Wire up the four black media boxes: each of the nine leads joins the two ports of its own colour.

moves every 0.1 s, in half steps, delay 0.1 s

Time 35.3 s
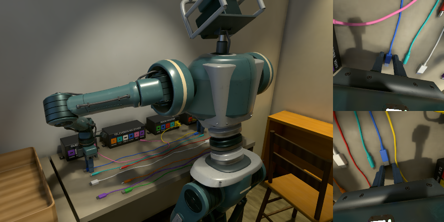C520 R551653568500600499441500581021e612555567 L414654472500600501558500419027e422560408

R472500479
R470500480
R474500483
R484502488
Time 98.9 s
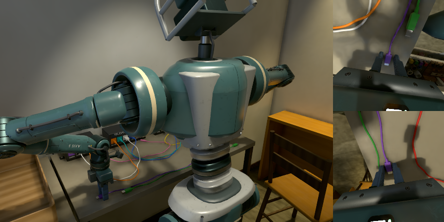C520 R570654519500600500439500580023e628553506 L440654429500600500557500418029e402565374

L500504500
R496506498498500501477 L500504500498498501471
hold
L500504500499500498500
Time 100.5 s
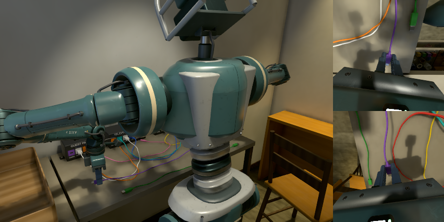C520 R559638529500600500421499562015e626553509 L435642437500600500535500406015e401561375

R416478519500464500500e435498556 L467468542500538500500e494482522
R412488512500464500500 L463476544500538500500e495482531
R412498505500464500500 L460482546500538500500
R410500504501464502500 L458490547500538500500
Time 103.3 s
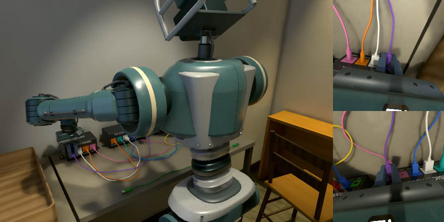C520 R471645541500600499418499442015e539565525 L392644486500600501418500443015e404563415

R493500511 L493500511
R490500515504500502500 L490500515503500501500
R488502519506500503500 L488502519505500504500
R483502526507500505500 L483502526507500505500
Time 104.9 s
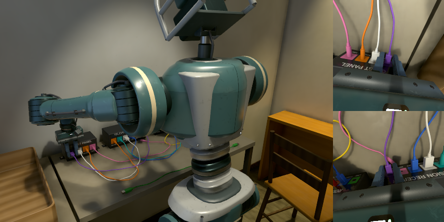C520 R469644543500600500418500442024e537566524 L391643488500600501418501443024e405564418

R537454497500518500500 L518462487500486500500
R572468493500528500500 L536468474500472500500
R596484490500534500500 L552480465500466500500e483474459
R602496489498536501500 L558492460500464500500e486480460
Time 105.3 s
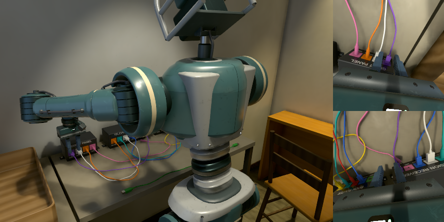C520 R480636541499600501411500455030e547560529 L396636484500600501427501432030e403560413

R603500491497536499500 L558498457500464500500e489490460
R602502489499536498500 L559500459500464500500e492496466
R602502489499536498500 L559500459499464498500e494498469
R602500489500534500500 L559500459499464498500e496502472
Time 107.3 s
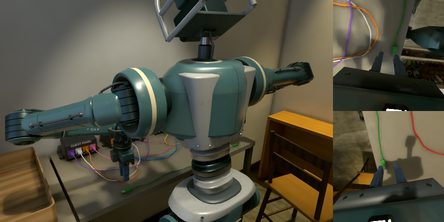C520 R591640530500600500437500577030e639548490 L460641439500600500551500414030e401568395

R530514499500510500500 L516510488500488500500
R509506499 L505504497
hold
L500500500500500500500
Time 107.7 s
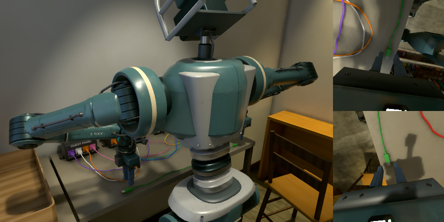C520 R596643530499600500442499581030e641547486 L463643437500600500557500418030e402572396

hold
R497500499
R488506491500502500500 L499506498
R479514484 L498514497500498500500
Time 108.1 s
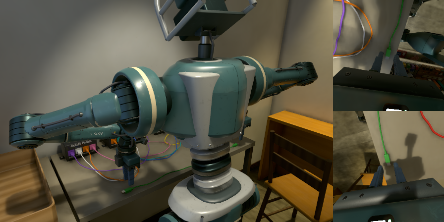C520 R596643529500600500442500582030e641547486 L464643437500600500557500418030e402572396

R484526488 L498528497
R493538495 L499540498
R500536500 L500536500
R500528500 L500528500
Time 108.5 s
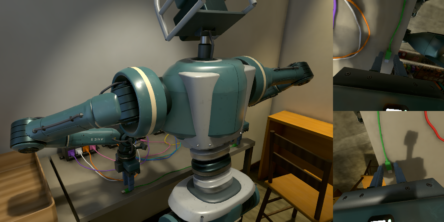C520 R593650527500600500443500582030e639548490 L463650436500600500558500418030e403574396

R502522499 L500522500
R502518499 L499518498
L500508500
L500504500
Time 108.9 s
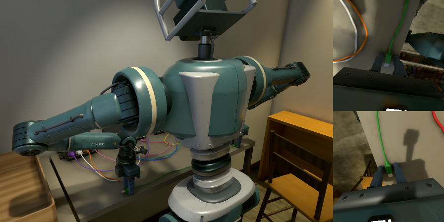C520 R593654527499600500443499582030e637549493 L463654436500600500558500418030e404576396

R500504500499500498500
R500504500499500498470 L500504500500500500470
hold
R500504500500500500500
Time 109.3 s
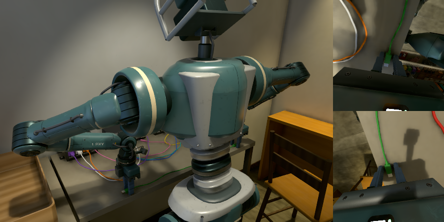C520 R593654527500600500443500582029e637549494 L463654436500600500558500418026e404576395

hold
hold
hold
hold
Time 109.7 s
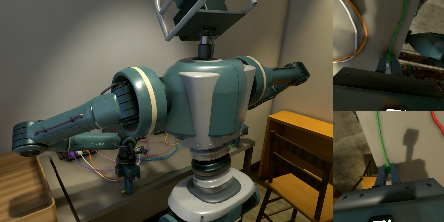C520 R593654527500600501443499582014e637549494 L463654436500600500558500418014e404577395

hold
R493488508499496498500 L490484515498506501500
R486474520499492498500 L480462530498512501500
R481462527500480500500 L475448537500522500500
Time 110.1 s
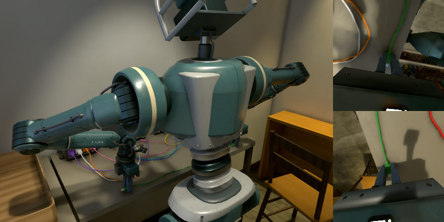C520 R592652529500600500441500581014e637549494 L462651439500600500555500417014e403576396

R480460525500468500500 L474444538502532499500
R481458527500464500500 L477446544500536500500e490452522
R479460528498462501500 L483450551500538500500
R476462530498462501500 L496460560500538500500
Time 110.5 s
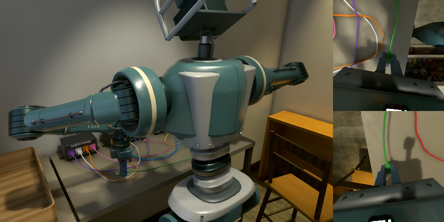C520 R588643534500600500424500565014e637549494 L457640447500600500534500406014e401567399

R471466530500462500500 L506470566500536500500
R469472530500462500500 L516482567500536500500
R464478530500462500500 L524492569500538500500
R460484530500462500500 L529498569500536500500
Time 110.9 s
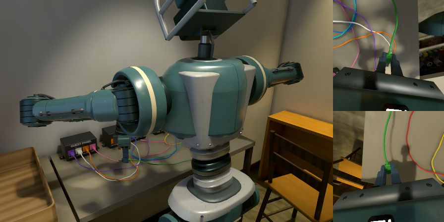C520 R582636541500600500409500541014e634549498 L459634461500600500507500400014e403562411

R456488528501462502500 L530500568502536499500
R455492526501462502500 L531500565502536499500
R455494526500462500500 L531502565502536499500
R453498527500462500500 L532502567501536502500
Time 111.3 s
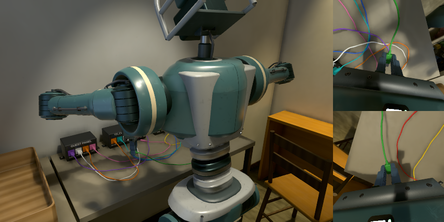C520 R572634547500600500401500513014e629551505 L465634476500600500479500402014e409563426

R452500525500462500500 L532502567501536502500
R453502523500462500500e462500538 L532502567502538499500
R454502524500462500500 L531502565502536499500
R454500524500462500500 L531502565500536500500
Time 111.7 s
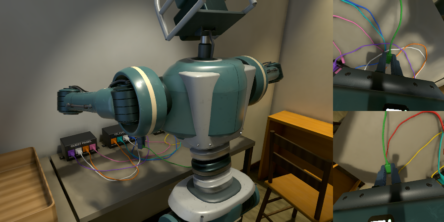C520 R562634552500600500401500483014e621552514 L472634491500600500453500412014e417563439

R454502524500462500500 L532502567500536500500
R455502526501462502500 L532500567502536499500
R455500526501464502500 L529500566502536499500
R457498530500468500500 L521498569501536502500
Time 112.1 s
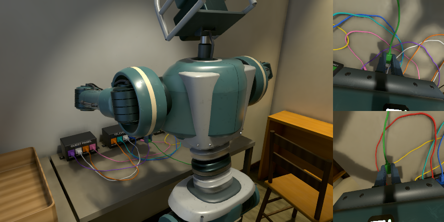C520 R553634557500600500409500459014e612552520 L478634504500600500433500425014e428563449

R463498531500474500500 L513498566501532502500
R475508524500486500500 L501504550502520499500
R487518514 L491512528
R496514505 L493510511
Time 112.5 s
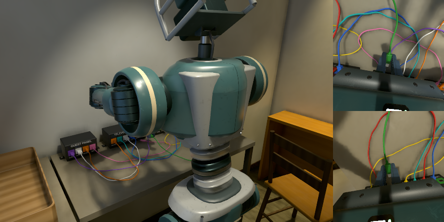C520 R545635563500600500418500442014e603554525 L481635518500600501418501442014e439564456

hold
L500500500
R500500500
hold
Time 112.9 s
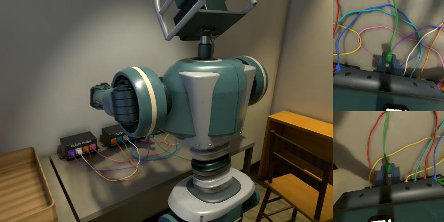C520 R545637564500600500418500443014e602554525 L480636519500600501418501442014e440564456

hold
B501498500
B504494500
B507487500
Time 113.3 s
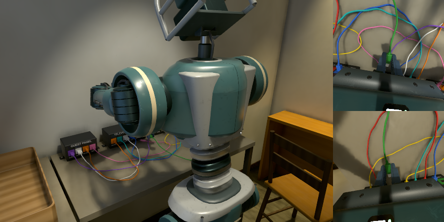C520 R545636564500600500418500443014e602554526 L480636519500600501418501442014e440564457

B511480500
B514474500
B516470500
B517468501
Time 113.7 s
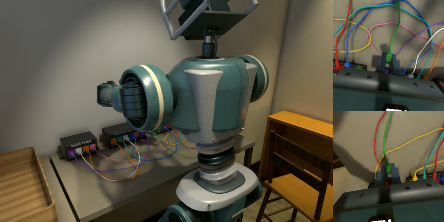C520 R550637574500600500418500443014e606554534 L485636529500600501418501442014e444564465

B518467501
B517467500
B516469500
B514473500
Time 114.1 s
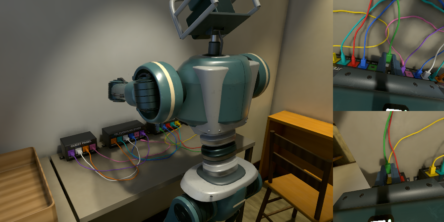C520 R557637588500600500418500443014e614554548 L492636543500600501418501442014e451564479

B512477500
B509484500
B506490500
hold
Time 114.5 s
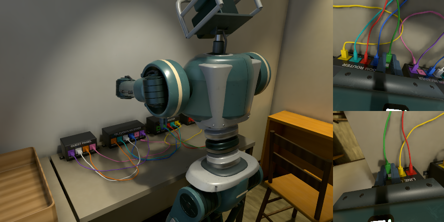C520 R562637598500600500418499443014e619554559 L497636552500600501418501442014e456564489

hold
hold
hold
hold
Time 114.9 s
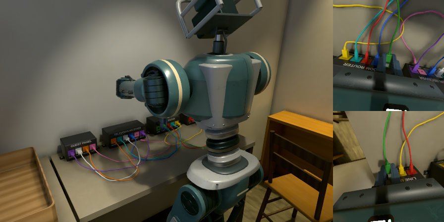C520 R562637598500600500418500443014e619554559 L497636552500600501418501442014e457564490

hold
hold
R497516502 L497516502
R492532507 L494532506
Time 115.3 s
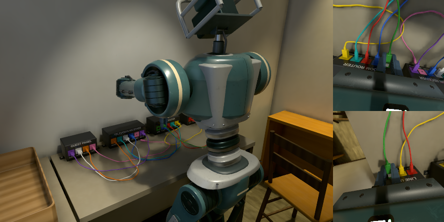C520 R562637598500600500418500443014e619554559 L497636553500600501418501442014e457564490

R491540508 L493540508
R491536508501500502500 L493536508500502500500
R494522506 L493522508
R495506507 L494508506
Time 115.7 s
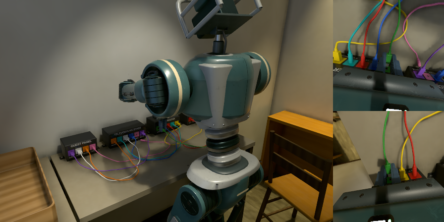C520 R560645599499600500418499443014e615558561 L496644554500600501418501443014e459568491

R495500507 L494500506
R495498507 L495500507
R495498507 L493500508
R493500508 L493500508
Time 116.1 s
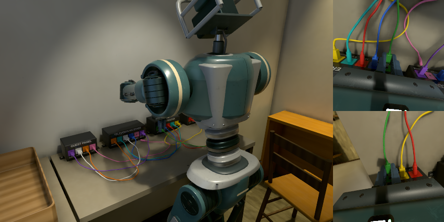C520 R559645601499600500418499443014e614558561 L494644556500600501418501443014e460569491

R492500509 L494500510
R492500509 L493500511
R490500515503500501500 L488500516501500502500
R485500522504500502500 L484500523505500504500
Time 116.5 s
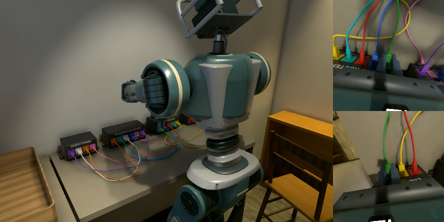C520 R557645603499600500418499443014e612559562 L493644558500600501418501443014e462569491

R481502527506500506500 L481502527506500506500
R479502531508500507500 L479502531507500505500
R480502530 L481500527506500503500
hold
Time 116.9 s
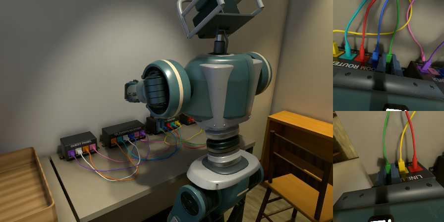C520 R556645605498600501418499443014e609560563 L492644559499600501418500443014e465569493

hold
R493500511501500502500 L493500511504500500500
R500500500497500499510 L500500500501498497510
R502500499499500498509 L502500499499498498509
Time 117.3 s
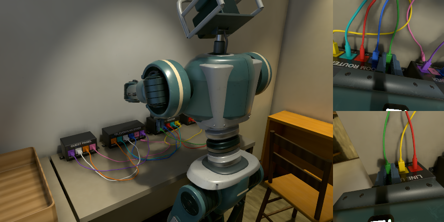C520 R556645605499600500418499442014e609560563 L492644559500600501418500443014e464569492

R502500499
hold
R500496500 L499496498
R500478500 L499478498
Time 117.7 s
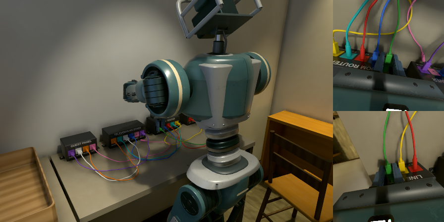C520 R556645605500600500418500442023e610559563 L492644559500600500418500442023e464569492

R501456497500500500540 L501454497500500500540
R510440485500500500540 L505438476500500500540
R521436469500500500540 L504436451500500500540
R536442451500500500540 L506444427500500500540
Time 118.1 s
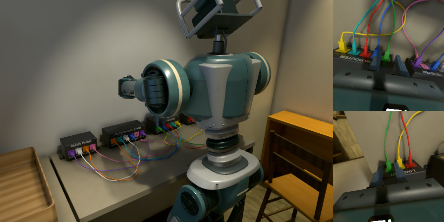C520 R557637603499600500418500442031e613556562 L493636557500600501418500442037e459564491

R546454436498500501540 L510458413500500500540
R548464431498500501540 L511466408500500500540
R545472434500500500540 L510472413497500499536
R536478447500500500533 L507478429497500499500
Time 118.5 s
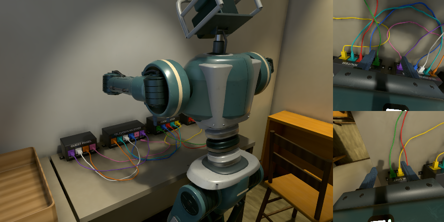C520 R567625589499600500418499442071e629551555 L495625537500600502418501443077e445558483

R528484461 L506484446
R514492480 L505492472
R503498494
L500502500
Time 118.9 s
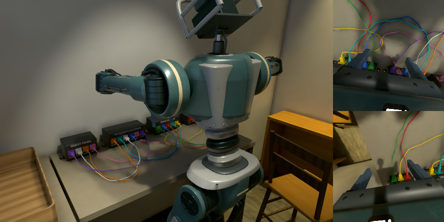C520 R572622582499600501418499442100e637550549 L496622528500600501418500442100e439556479

hold
hold
hold
L493506508500486500460
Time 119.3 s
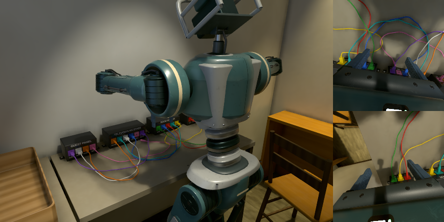C520 R572622582499600500418499442100e637550549 L496622528500600501418500442100e439556479

L487514514500472500460
L485518518500466500460
L485516518500464500460
L485516518500464500460
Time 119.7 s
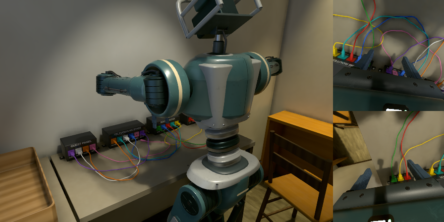C520 R572622582499600500418499442100e637550549 L493625531500600500432500427075e439557479

L485516518500466500460
L484518516500466500460
L486518515502466499463
L487522514503464501500
